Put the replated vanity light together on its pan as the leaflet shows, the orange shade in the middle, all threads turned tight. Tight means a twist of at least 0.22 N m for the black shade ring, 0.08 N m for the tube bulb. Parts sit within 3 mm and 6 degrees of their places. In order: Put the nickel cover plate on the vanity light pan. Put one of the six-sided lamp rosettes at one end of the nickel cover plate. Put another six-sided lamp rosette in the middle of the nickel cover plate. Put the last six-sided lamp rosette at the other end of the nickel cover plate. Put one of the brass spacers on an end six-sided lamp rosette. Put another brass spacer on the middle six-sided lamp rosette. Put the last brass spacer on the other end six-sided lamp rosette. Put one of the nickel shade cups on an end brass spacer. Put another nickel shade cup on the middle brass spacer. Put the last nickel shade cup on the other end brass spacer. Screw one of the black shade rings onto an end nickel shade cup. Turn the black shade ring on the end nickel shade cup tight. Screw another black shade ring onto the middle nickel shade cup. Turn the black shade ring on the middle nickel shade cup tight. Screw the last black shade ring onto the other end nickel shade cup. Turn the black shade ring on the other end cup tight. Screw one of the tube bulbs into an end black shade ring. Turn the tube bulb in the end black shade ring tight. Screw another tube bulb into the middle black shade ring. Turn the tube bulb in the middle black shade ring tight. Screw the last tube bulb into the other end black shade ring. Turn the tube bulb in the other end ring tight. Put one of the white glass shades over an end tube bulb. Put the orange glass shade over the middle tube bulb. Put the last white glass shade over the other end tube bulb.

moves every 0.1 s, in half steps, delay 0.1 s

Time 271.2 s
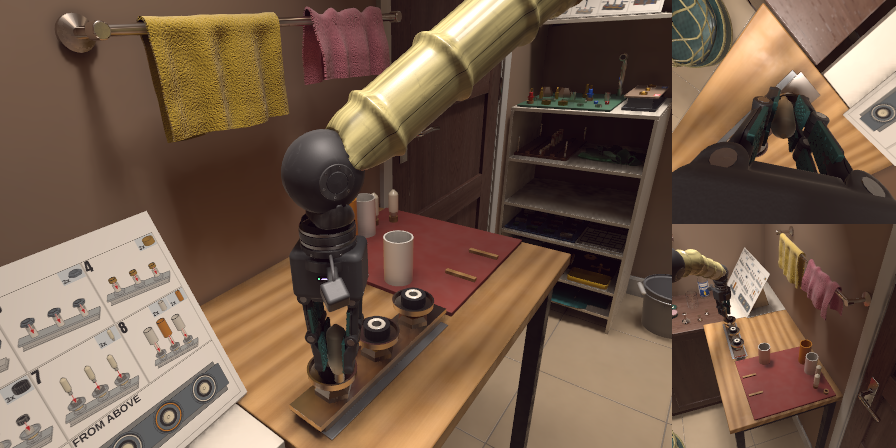C524 R495592358500600500402500522022e594476392

R500500500500540500500
R499498498500546500500
R502498499500542500500
R500500500500526500500e501494483
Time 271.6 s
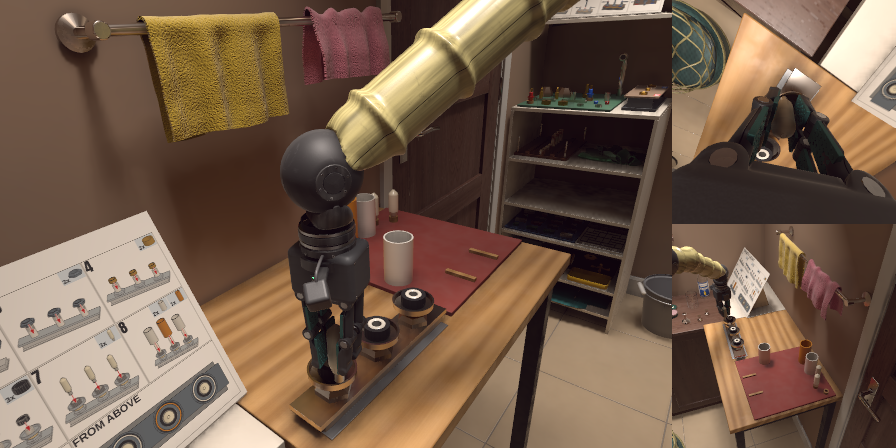C524 R495592358500600500412500548022e595474386

R500500500
hold
hold
R499500498501520502500
